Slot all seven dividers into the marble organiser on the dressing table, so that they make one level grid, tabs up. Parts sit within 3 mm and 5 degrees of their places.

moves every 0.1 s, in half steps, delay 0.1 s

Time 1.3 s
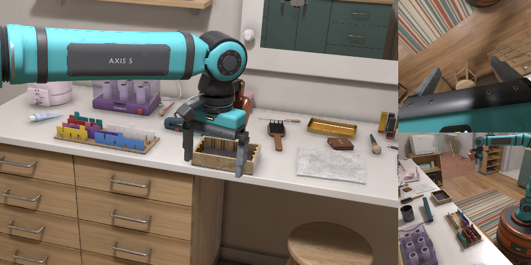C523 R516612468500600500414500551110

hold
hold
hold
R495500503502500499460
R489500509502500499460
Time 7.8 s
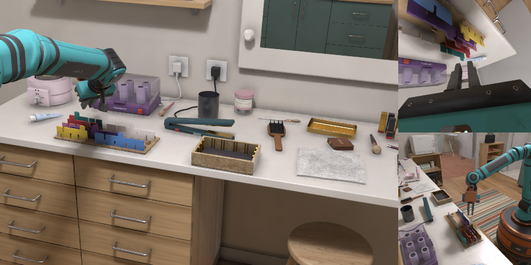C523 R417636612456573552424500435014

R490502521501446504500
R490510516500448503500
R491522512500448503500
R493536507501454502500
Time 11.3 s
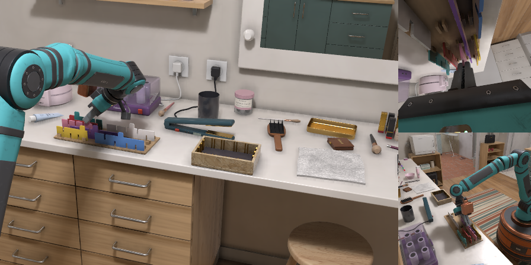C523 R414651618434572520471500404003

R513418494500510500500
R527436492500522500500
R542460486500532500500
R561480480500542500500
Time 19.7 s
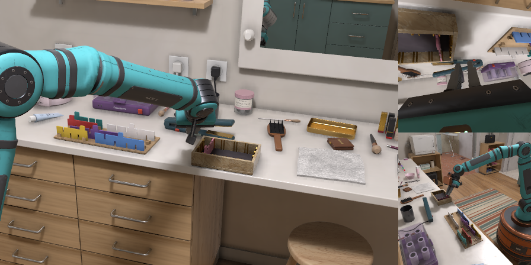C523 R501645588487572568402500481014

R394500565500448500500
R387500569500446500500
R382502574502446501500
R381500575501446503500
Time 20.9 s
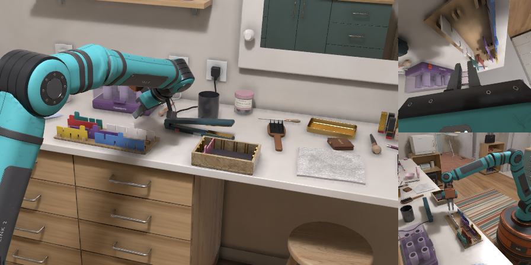C523 R456645616440572534451500413014

R469504510501458502500
R480508505501468502500
R489508500
R496508499
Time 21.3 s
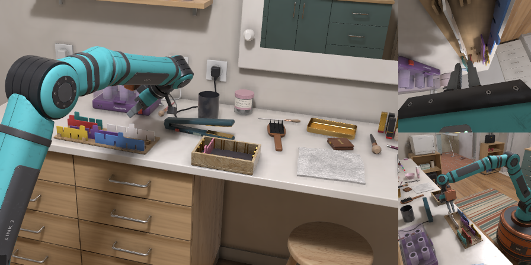C523 R451646618434571522469500405014

R497506499
hold
hold
hold
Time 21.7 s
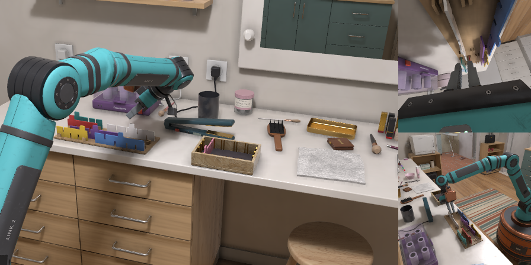C523 R451646618433571521470500405014

R499506498
R499512498
R499524498499500498500
R499532498
R499538498
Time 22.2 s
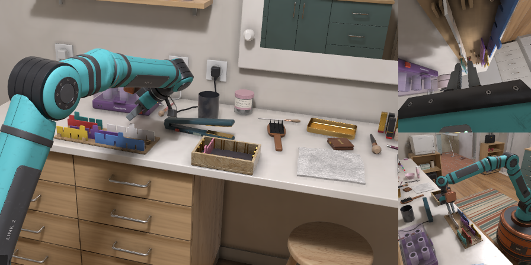C523 R451649618433572521470500405014

R499538498
R499532498
R499524498
R500516500
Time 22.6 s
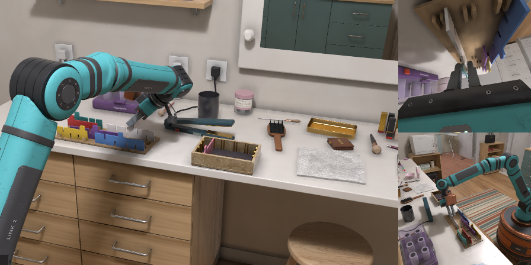C523 R451654618434572521470500405014

R500510500
hold
hold
R499502498500500500486
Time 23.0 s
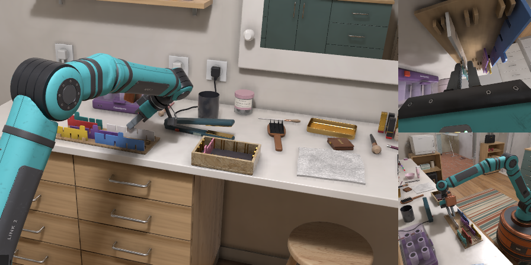C523 R451656618434572521470500405014

hold
hold
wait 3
R499490498
R499476498
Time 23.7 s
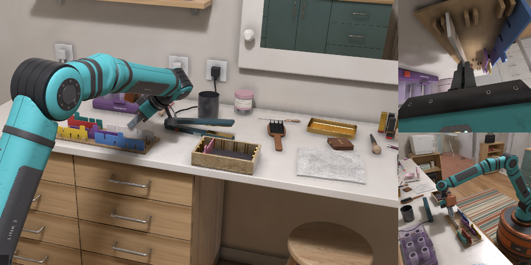C523 R451656618434572521470500405003

R499448498
R499426498
R501414497500502500500
R501416497500506500500
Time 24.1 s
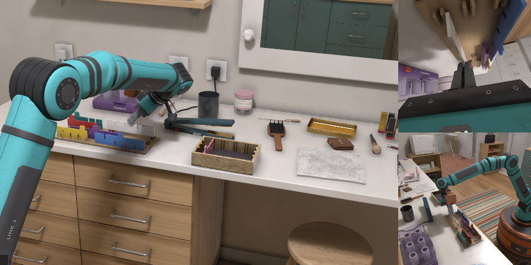C523 R451648618434572521470500405003

R506436498500516500500
R510458497500526500500
R516480497500538500500
R520492497500546500500
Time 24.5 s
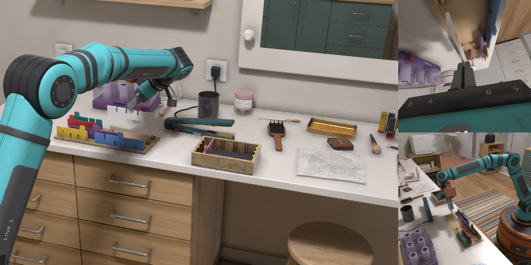C523 R452638618436572526462500408003

R525498493500552500500
R530500493502552499500
R536500490502554499500
R541500488500552497500
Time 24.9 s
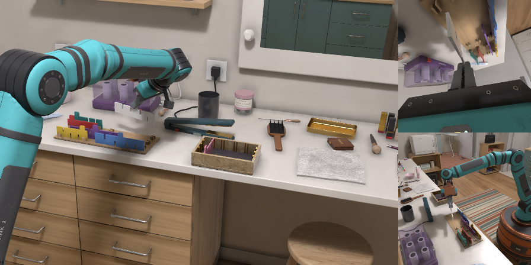C523 R457637618445572543438499421003

R544500484499554498500
R548500481499554499500
R552500477499554499500
R557500475501554498500
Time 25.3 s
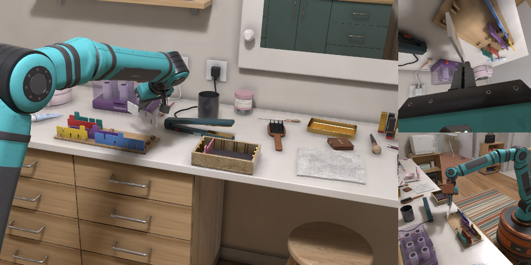C523 R463637616458572555420499440003

R558500476501552498500
R557500474501552498500
R558500474498552499500
R558500475498554499500
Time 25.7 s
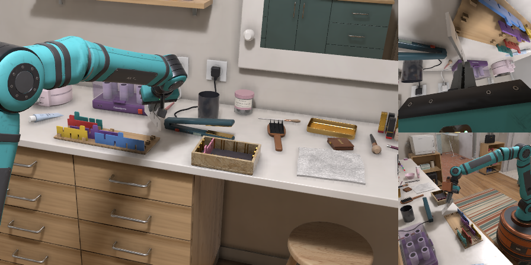C523 R472637612476572565406500465003

R558500473498554499500
R559500474500554498500
R558500472500554498500
R558500470500554498500
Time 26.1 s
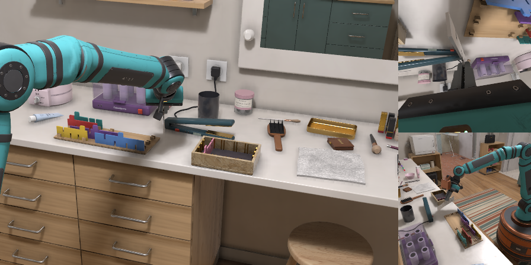C523 R482638608498573568400499497003

R558500469500554498500
R558500469498552498500
R558500468498552500500
R558500468498552500500
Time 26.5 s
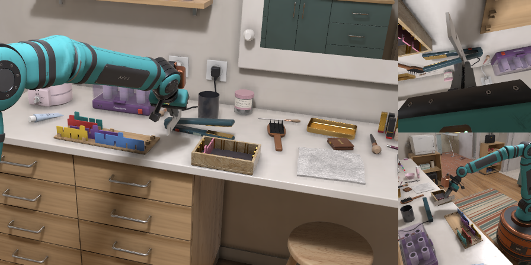C523 R492637603518573566404500526003

R559500467500554500500
R558500467499554498500
R557500466499554498500
R557500467499554498500
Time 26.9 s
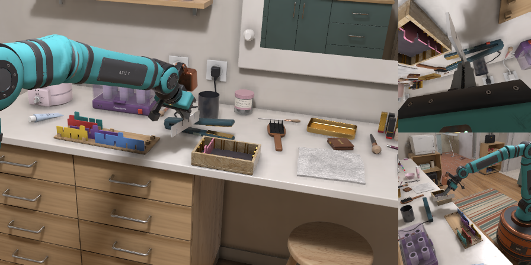C523 R501637598535573558415499553003

R557500466499554498500
R557500465499554498500
R557500464499554499500
R556500464497554500500
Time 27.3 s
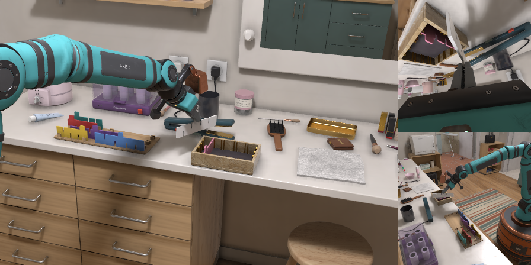C523 R510638593550574545434499575003

R554500462497554500500
R552500464497554500500
R549500464500554500500
R547500465500554500500
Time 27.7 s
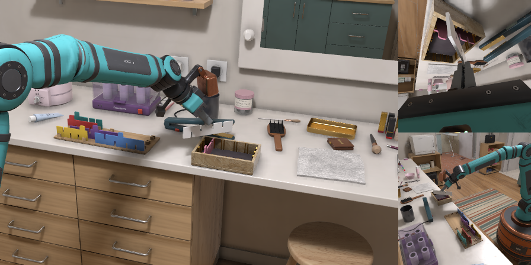C523 R519637588561574528458499591003

R542500467500554500500
R537502470498554499500
R531500473498554500500
R527500474498554500500
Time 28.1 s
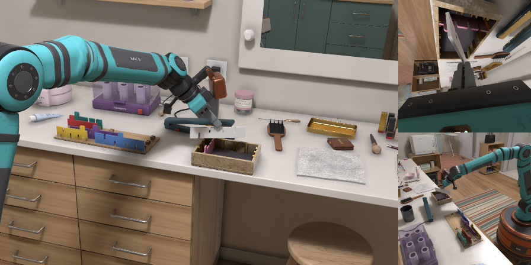C523 R526637583566574509487499599003

R522502476498552500500
R518504478500550500500
R513510483500542500500
R508514487500534500500
